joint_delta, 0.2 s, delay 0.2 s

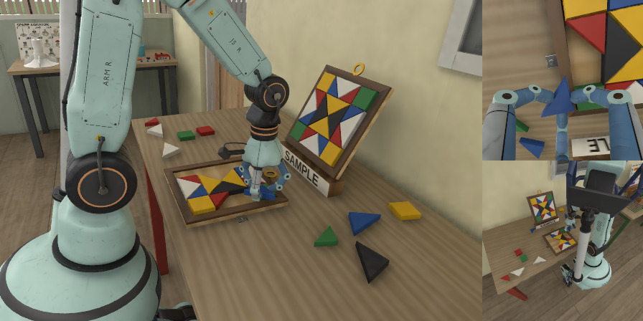R joints 0 -4 132 -1 40 -49, 301 -4 876, 0 -1 -100, 65 76 -1, 28, tips 0 -23 132, 19 10 132, -19 10 132. Torso joints 155. Base. Camera -18 -606 1323, 36 81 -47, 92 -39 2

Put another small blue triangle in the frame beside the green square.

R390511516476477668485t500505498i494496497m506496496 B500500500
